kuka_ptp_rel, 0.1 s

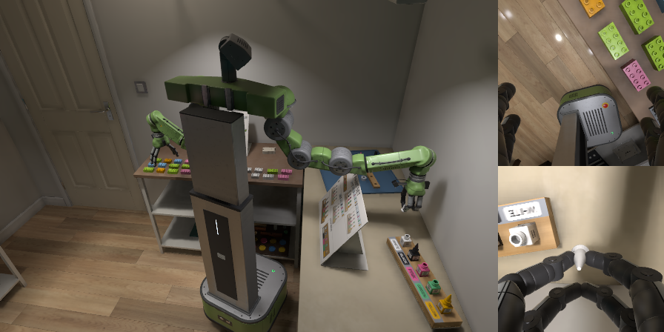R joints 75 33 40 34 130 134 33, 226 -750 164, -1 -2 -100, 92 39 -2, 6, tips 18 -12 146, 18 11 145, -18 5 145, -18 -5 144. L joints 91 -36 88 64 69 -157 140, 77 543 162, 0 0 -100, 96 -30 0, 126, tips 18 74 147, 18 -74 147, -18 -74 147, -18 74 147. Torso joints 715. Base. Camera -979 -702 1061, 71 45 -54, 50 -86 -5

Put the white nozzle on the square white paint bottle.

R: PTP_REL {A1 2.12, A2 1.57, A3 -1.41, A4 -1.71, A5 1.69, A6 -2.62, A7 -2.04}
R: GRIP(0.0)
L: PTP_REL {A1 -0.02, A2 0.16, A3 -0.52, A4 0.28, A5 -0.22, A6 0.23, A7 -0.19}
SET_torso({t1 1.6})
